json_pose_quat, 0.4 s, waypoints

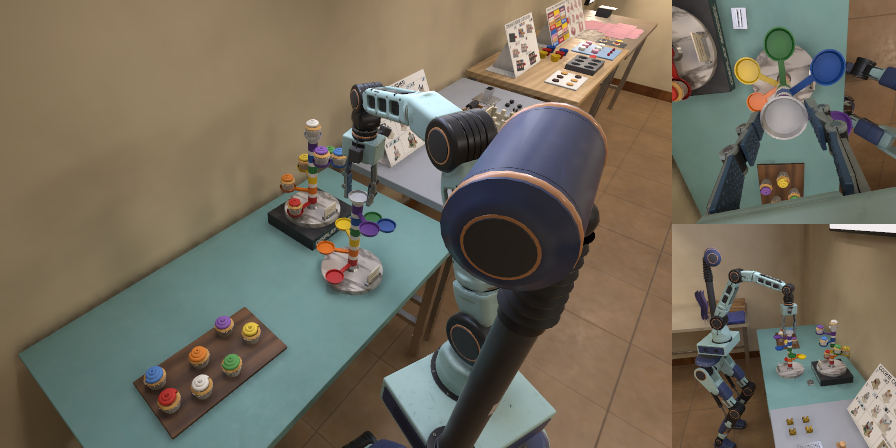R 543 -32 311, 0 0 -100, -86 -52 0, 57. Base. Camera -244 498 996, 66 -39 -64, -48 -88 4
{"arm": {"position": [0.543, -0.032, 0.311], "rotation": [0.001, 0.870, -0.492, 0.000], "gripper": 0.057}, "base": [0.000, 0.000, 0.000]}

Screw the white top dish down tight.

{"arm": {"position": [0.544, -0.032, 0.311], "rotation": [0.001, 0.601, -0.799, 0.001], "gripper": 0.053}}
